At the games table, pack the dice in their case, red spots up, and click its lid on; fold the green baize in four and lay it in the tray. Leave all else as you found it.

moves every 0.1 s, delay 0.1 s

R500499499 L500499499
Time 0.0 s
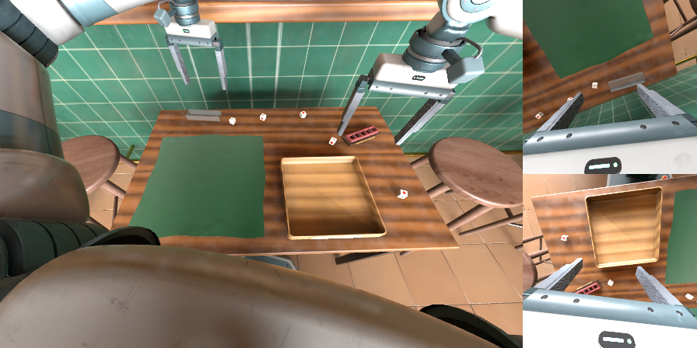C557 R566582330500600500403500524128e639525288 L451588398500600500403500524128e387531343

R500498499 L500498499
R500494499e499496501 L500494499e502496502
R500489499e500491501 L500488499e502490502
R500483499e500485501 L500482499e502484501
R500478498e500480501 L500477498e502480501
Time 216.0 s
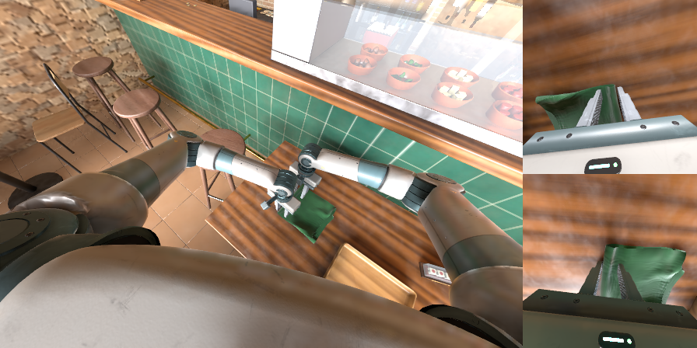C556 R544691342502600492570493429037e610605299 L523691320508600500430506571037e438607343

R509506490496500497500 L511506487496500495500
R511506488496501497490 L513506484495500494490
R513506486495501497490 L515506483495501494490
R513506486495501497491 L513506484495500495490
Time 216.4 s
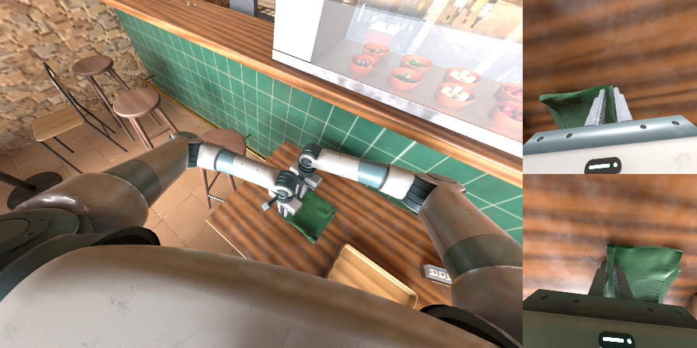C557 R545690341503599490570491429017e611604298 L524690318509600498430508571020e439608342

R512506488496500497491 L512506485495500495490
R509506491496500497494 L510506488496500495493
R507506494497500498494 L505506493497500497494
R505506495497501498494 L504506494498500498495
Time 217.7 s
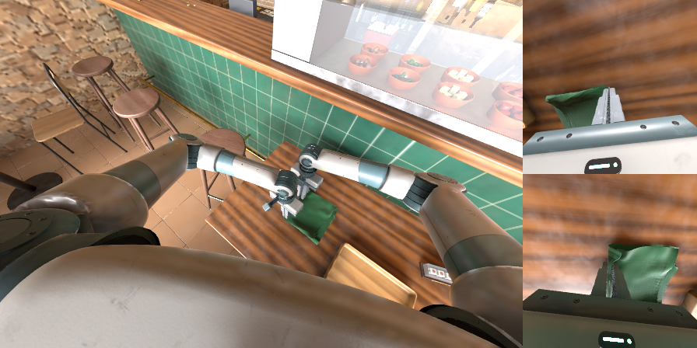C556 R546690340505599488570488430011e610604299 L527690316513599494431513571003e437609341

R508481492 L505482494e504491506
R509467490 L508468490
R511458487e521478499 L511458487
R514458485 L513458485
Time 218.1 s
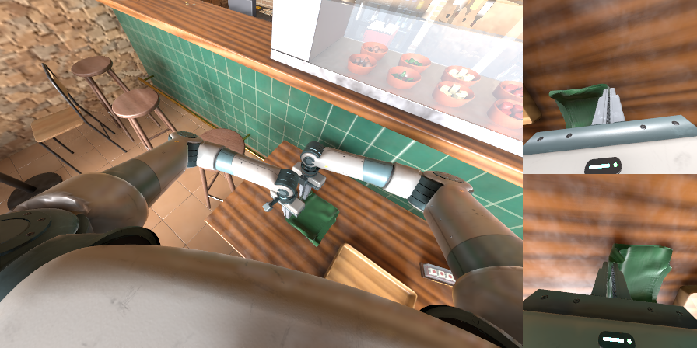C557 R548683336506599487570486429010e614600298 L528684313514599494431514571003e439605343

R513464486 L512464486
R509477490 L508477491
hold
L500496498
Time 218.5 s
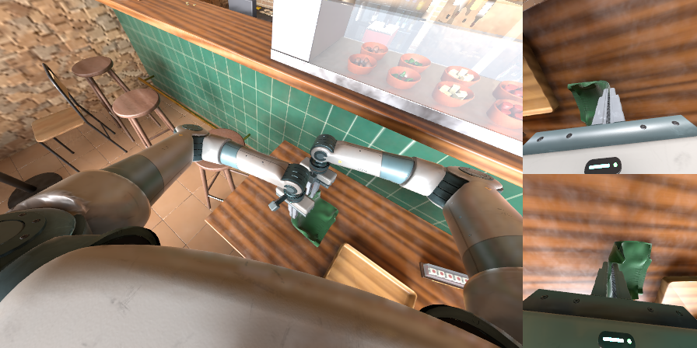C557 R552672332506599487570486430010e620595297 L532673310514599494431514571003e444602345

hold
R499499500
hold
hold
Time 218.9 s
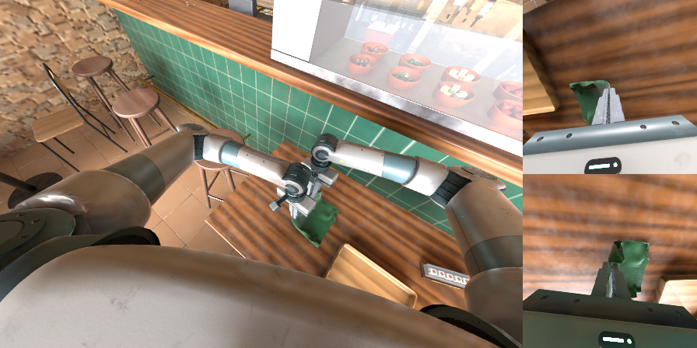C557 R553672332506599486570486430010e620595297 L532672309514599494431514571003e444602345

R496506502 L497507502
R493514505 L494514505
R490522508 L490522508
R489526510 L488526509
R488528510 L488529510
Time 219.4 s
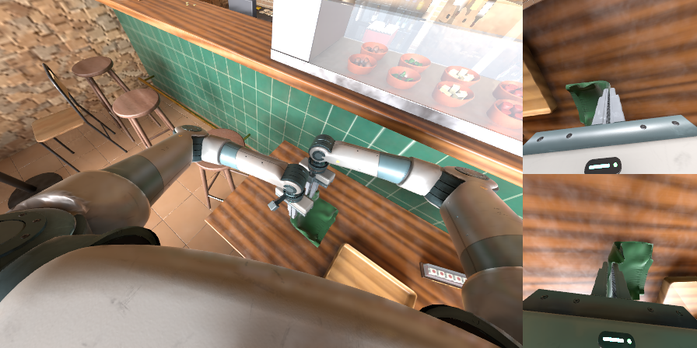C557 R551677334506599486569486430010e616598298 L530677311514599494431514571003e441605344

R489528510 L488529510e486507495
R492525507 L491526507
R494521505501500500510 L495521504
R494513505501500500506 L497513501
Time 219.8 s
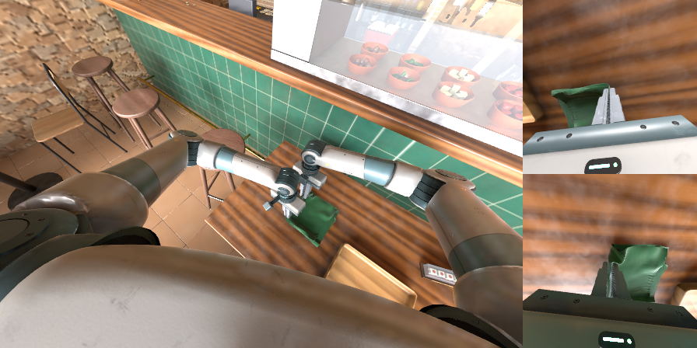C557 R547687338506599486570485430010e610602299 L527687315514599494431514571003e437607342

R492506507500500500506 L499506500
R489500510
R487494511501500501522
R490485508502500502500
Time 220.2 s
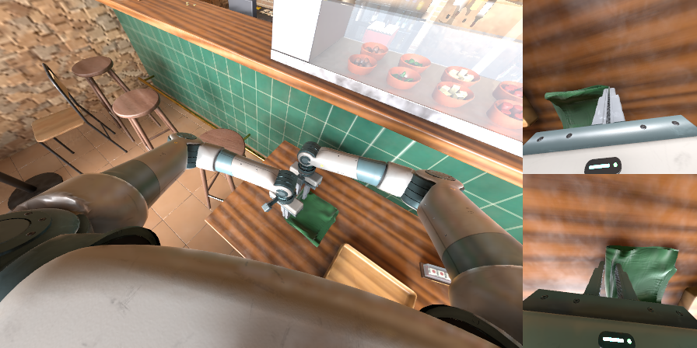C557 R545689341506599486570485430040e606603301 L526690315514599494431514571003e437608341

R496475503504500503500
R500469500505500504500
R501468498505500505500
R501478498
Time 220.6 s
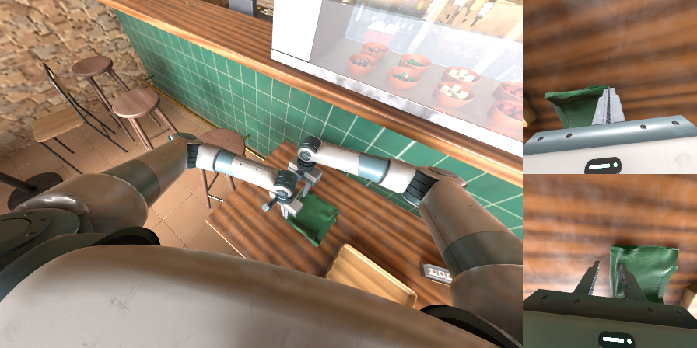C557 R543681342503600490570491429048e611600300 L526690315514599494431514571003e437608341

R500488498
hold
hold
hold
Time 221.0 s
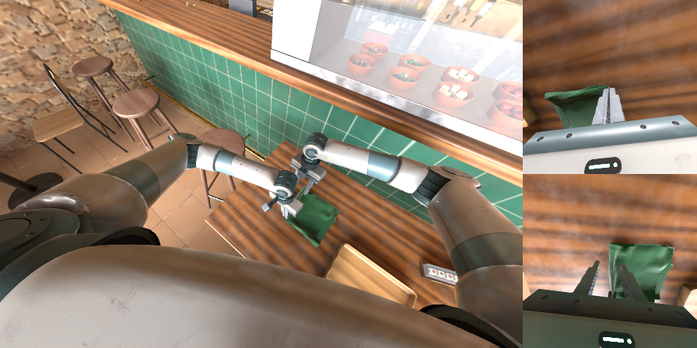C557 R543677342500600492570494429048e613599300 L526690315514599494431514571003e437608341

hold
R504510496501500500500
R507521492501500501500
R508531490
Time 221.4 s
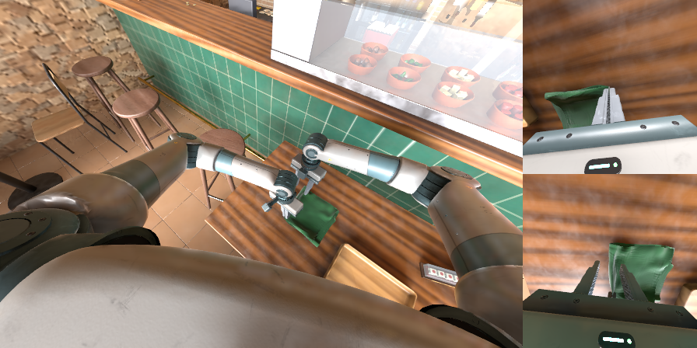C557 R544680341500600493570495429048e614600298 L526690315514599494431514571003e437608341

R507533492
R504528496e498510494
R502522497
R501512498
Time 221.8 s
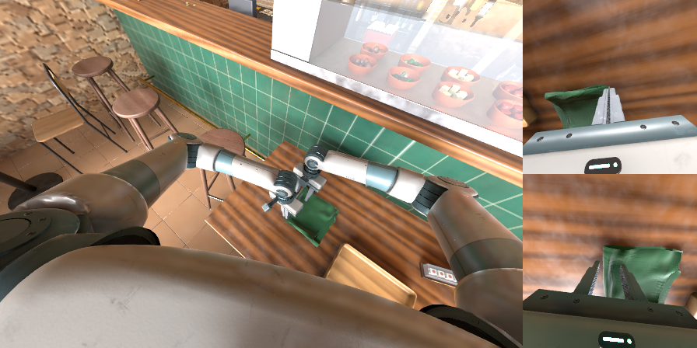C557 R546690339499600493570495429048e613604295 L526690315514599494431514571003e437608341

R502506496500500499489
R504505494498500498500
R507505492497500497484
R508505491497500497500
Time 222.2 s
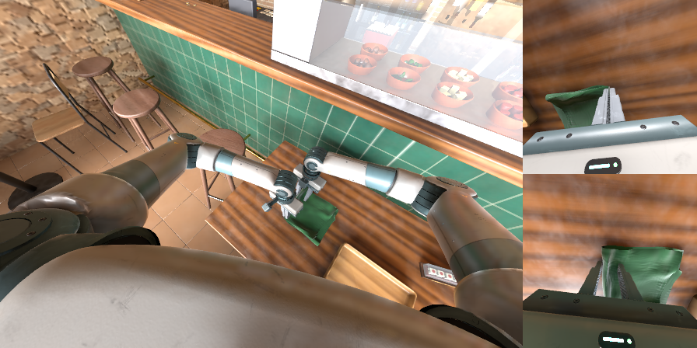C557 R547691339501600492570494429025e614604296 L526690315514599494431514571003e437608341

R508505490497500497490
R510505488496500497490
R508505489496500498492
R507505491497500498492
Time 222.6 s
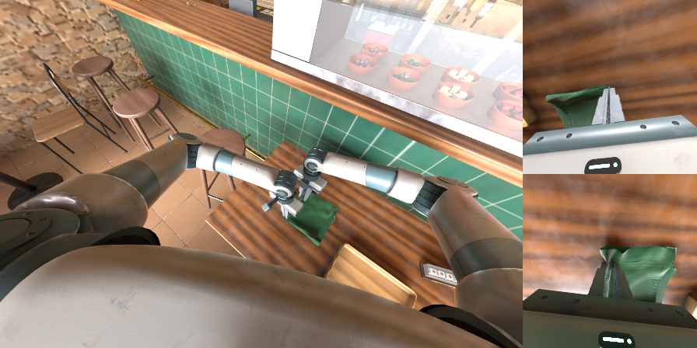C557 R549691337503599490570491429010e614604296 L526690315514599494431514571003e437608341

R506505493498500498495
R504505495498500499495
hold
hold
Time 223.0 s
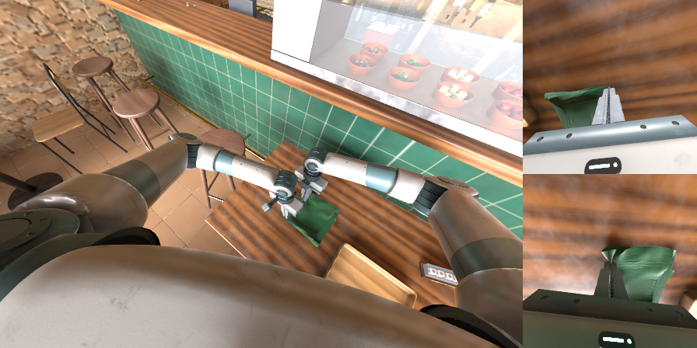C557 R549691336504599489570489430004e614604296 L526690315514599494431514571003e437608342

hold
R502505497500501499490
hold
hold
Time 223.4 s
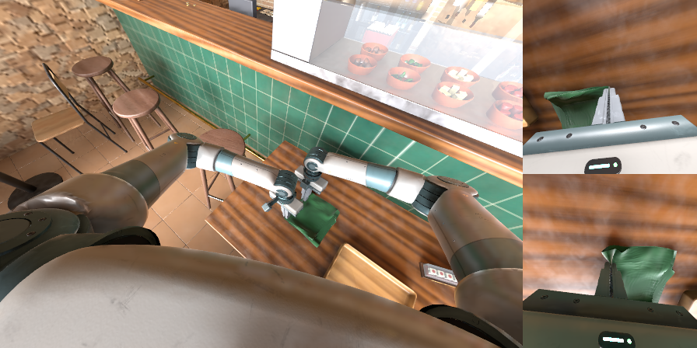C557 R549691336504599489570489429002e614604296 L526690315514599494431514571003e437608342

R502505497499500500500
R502503497
R503500497 L500498499
R504492496 L501490498
R505481494 L503480496
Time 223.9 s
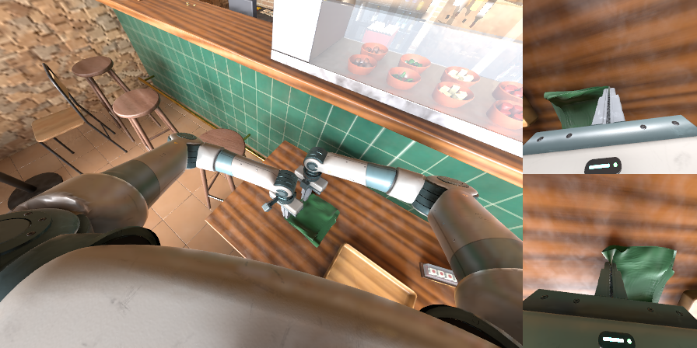C557 R550690336504599489570489430002e615603295 L526689315514599494431514571003e437608342

R508467491 L508469491
R512459487 L512462486
R514458485 L514462484
R513464486 L513467486e519487508
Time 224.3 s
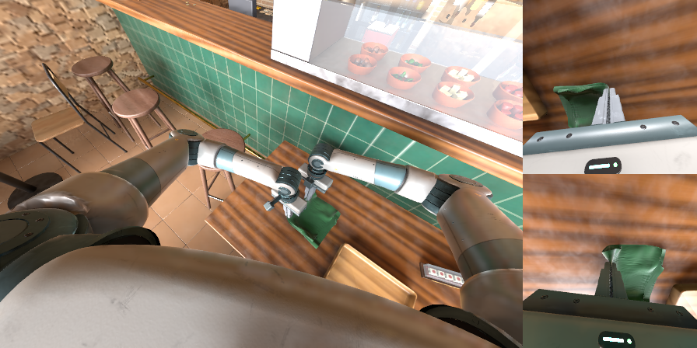C557 R553680332504599489570489429002e621598294 L529679312514599494431514571003e441605344

R508476490 L508479490
hold
hold
hold
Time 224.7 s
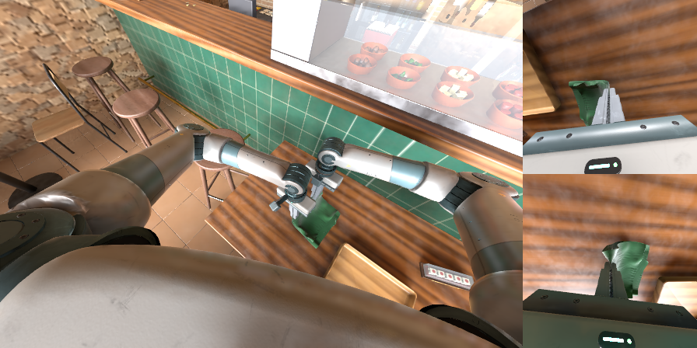C557 R555672330504599488570489429002e624595293 L532672309513599494431514571003e444602345

hold
L499499499
R498503500 L498503501
R496510503 L495510504
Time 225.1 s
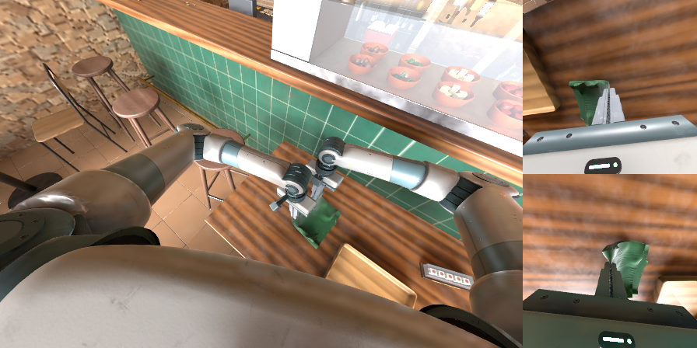C557 R555673330504599488570489429002e624595293 L532673309514599494431514571003e444602345

R492518506 L491518507
R489524509 L489524509
R487527511 L488527510
R488528511e482512507 L488529510
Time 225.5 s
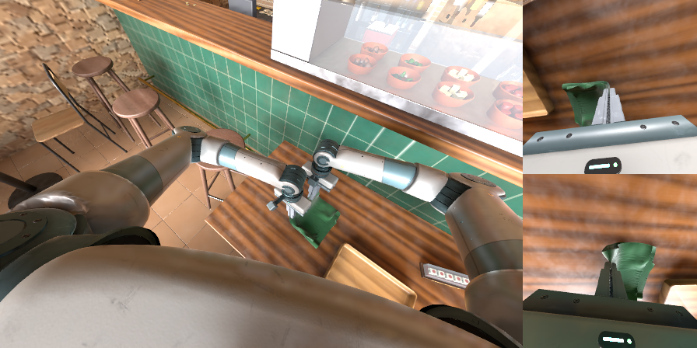C557 R552680332504599488570488429002e619599294 L529680312513599494431514571003e440605344

R490527509e484510506 L490527508
R494523505 L493524505
R494517504501500500514 L496517503
R493509505
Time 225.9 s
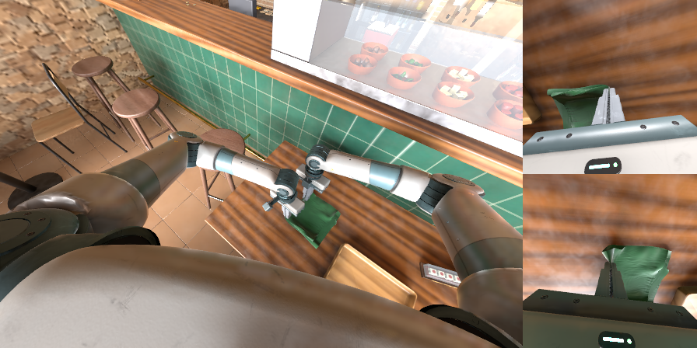C557 R550689335504599488570488429016e615602296 L526689315514599494431514571003e437608341

R490503509500500500509 L499503500
R487499512
R484498515
R482496516
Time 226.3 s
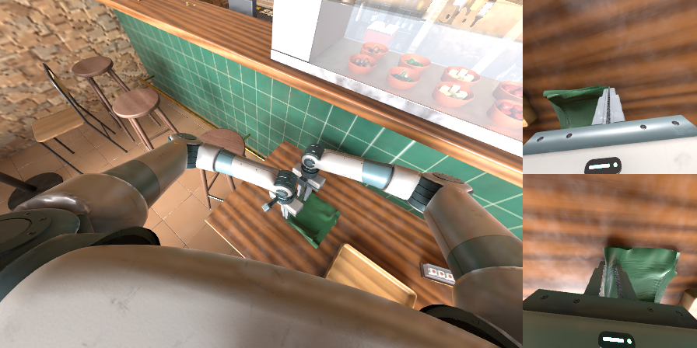C557 R546689339504599488570488429026e610603299 L526690315514599494431514571003e436608341

R484491514501500500524
R491483508
R500476499502500501524
R509474490503500503500
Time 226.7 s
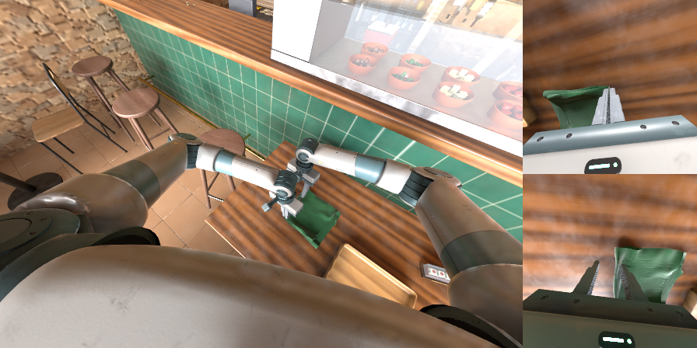C557 R542685343504599489570489429074e608601302 L526690315514599494431514571003e437608341

R515476484504500504500
R517481482504500504500
R514486485503500503500
hold
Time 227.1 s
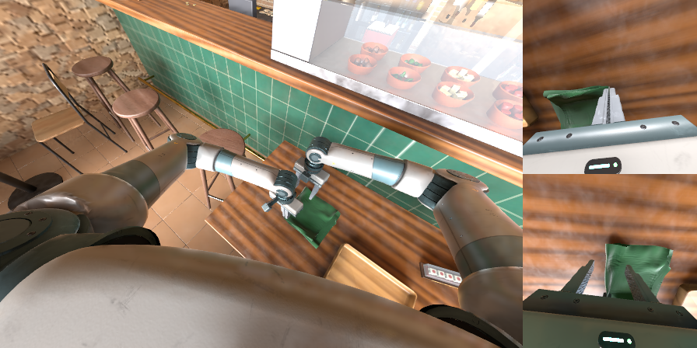C557 R548677337499600494570496429074e618598296 L526690315514599494431514571003e436608341

hold
R500499498
hold
hold
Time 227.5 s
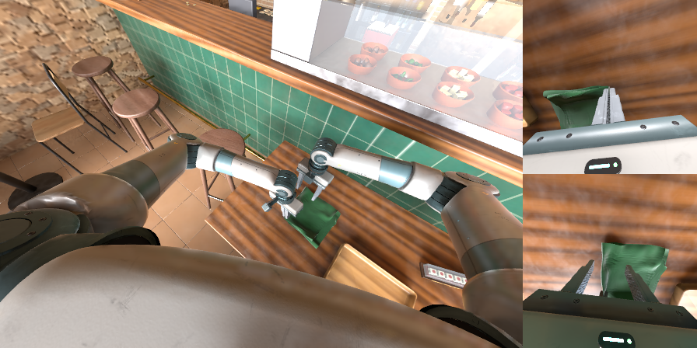C557 R548677337499600494570496429074e619598295 L526690315514599494431514571003e437608341

R501509497
R503519496
R504529495
R504532496
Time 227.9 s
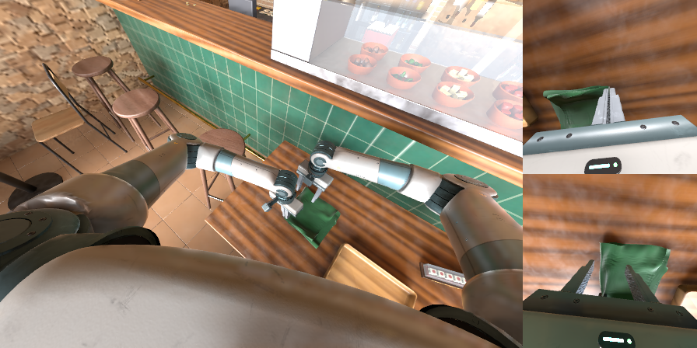C557 R549683336499600493570496429074e619601293 L526690315514599494431514571003e437608341

R502529497
R501522498
R500512498
R502506496500500500488
